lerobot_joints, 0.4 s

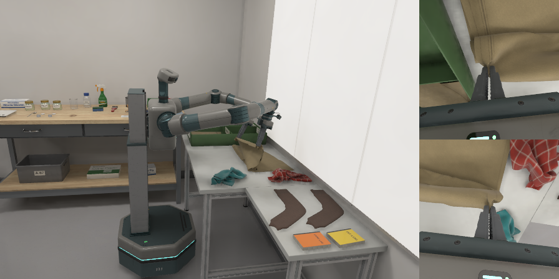R joints 111 36 -105 81 115 -99 43, 633 -261 957, -21 0 -98, 0 -100 0, 3. L joints 102 20 -108 68 123 -99 45, 632 137 877, -42 0 -91, 0 -100 0, 6. Torso joints 564. Base. Camera -43 -1868 1536, 21 93 -31, 98 -20 4
{"right_j1.pos": 111.0, "right_j2.pos": 36.2, "right_j3.pos": -105.0, "right_j4.pos": 81.2, "right_j5.pos": 115.3, "right_j6.pos": -99.0, "right_j7.pos": 43.4, "right_grip.pos": 3, "left_j1.pos": 101.8, "left_j2.pos": 19.6, "left_j3.pos": -107.7, "left_j4.pos": 67.6, "left_j5.pos": 123.3, "left_j6.pos": -99.2, "left_j7.pos": 45.5, "left_grip.pos": 5, "t1.pos": 563.9, "forward.pos": 0.0, "left.pos": 0.0, "turn_left.pos": 0.0}

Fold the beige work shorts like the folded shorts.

{"right_j1.pos": 104.6, "right_j2.pos": 31.5, "right_j3.pos": -105.8, "right_j4.pos": 70.4, "right_j5.pos": 111.3, "right_j6.pos": -96.1, "right_j7.pos": 36.8, "right_grip.pos": 0, "left_j1.pos": 97.9, "left_j2.pos": 14.6, "left_j3.pos": -107.9, "left_j4.pos": 54.3, "left_j5.pos": 122.6, "left_j6.pos": -103.4, "left_j7.pos": 38.2, "left_grip.pos": 6, "t1.pos": 564.1, "forward.pos": 0.0, "left.pos": 0.1, "turn_left.pos": 0.0}
